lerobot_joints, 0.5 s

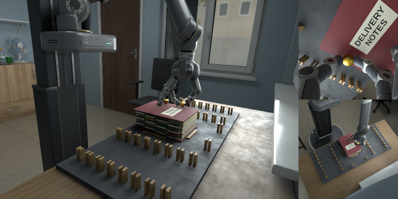R joints -54 54 -42 112 49 45 111, 522 165 122, 0 0 -100, -87 -50 0, 20, tips 0 -23 176, 30 98 175, 0 20 178, -30 94 177. Torso joints 887. Base. Camera 827 -574 342, -52 81 -27, 84 55 4
{"j1.pos": -54.0, "j2.pos": 54.3, "j3.pos": -41.7, "j4.pos": 112.4, "j5.pos": 48.9, "j6.pos": 44.9, "j7.pos": 111.0, "grip.pos": 13, "thumb_x.pos": 0.0, "thumb_y.pos": -22.9, "thumb_z.pos": 175.6, "index_x.pos": 30.3, "index_y.pos": 98.2, "index_z.pos": 175.4, "middle_x.pos": 0.0, "middle_y.pos": 20.4, "middle_z.pos": 177.7, "ring_x.pos": -30.3, "ring_y.pos": 94.5, "ring_z.pos": 176.6, "t1.pos": 886.5, "forward.pos": 0.0, "left.pos": 0.0, "turn_left.pos": 0.0}

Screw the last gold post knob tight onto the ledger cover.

{"j1.pos": -51.6, "j2.pos": 52.6, "j3.pos": -38.4, "j4.pos": 112.3, "j5.pos": 45.4, "j6.pos": 42.0, "j7.pos": 99.2, "grip.pos": 17, "thumb_x.pos": 0.0, "thumb_y.pos": -25.9, "thumb_z.pos": 175.6, "index_x.pos": 30.3, "index_y.pos": 98.1, "index_z.pos": 175.5, "middle_x.pos": 0.0, "middle_y.pos": 23.2, "middle_z.pos": 177.9, "ring_x.pos": -30.3, "ring_y.pos": 94.4, "ring_z.pos": 176.7, "t1.pos": 886.6, "forward.pos": 0.0, "left.pos": 0.0, "turn_left.pos": 0.0}
